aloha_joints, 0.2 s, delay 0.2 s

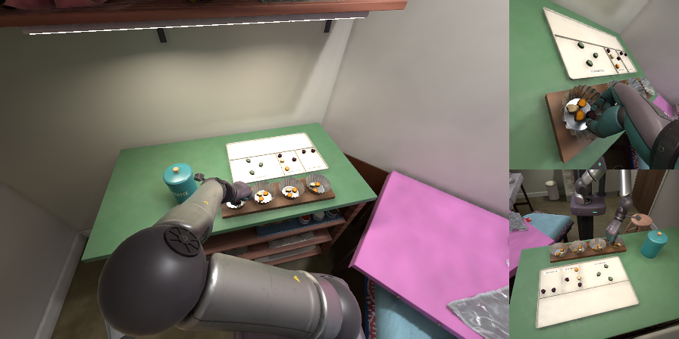R joints -86 45 -57 113 0 31 81, 445 196 38, 0 0 -100, 77 -63 0, 7, tips 15 31 124, 16 62 125, 7 44 66, -10 42 59, -22 40 53. Torso joints 647. Base. Camera 20 152 691, 67 -3 -74, -5 -100 0
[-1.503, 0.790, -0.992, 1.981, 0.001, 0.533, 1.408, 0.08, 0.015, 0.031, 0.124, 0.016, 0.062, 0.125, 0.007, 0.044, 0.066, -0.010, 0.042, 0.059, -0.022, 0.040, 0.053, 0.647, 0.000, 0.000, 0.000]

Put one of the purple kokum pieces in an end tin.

[-1.496, 0.803, -0.980, 1.983, 0.009, 0.519, 1.411, 0.11, 0.015, 0.028, 0.124, 0.015, 0.065, 0.125, 0.007, 0.044, 0.067, -0.010, 0.041, 0.060, -0.021, 0.040, 0.053, 0.647, 0.000, 0.000, 0.000]
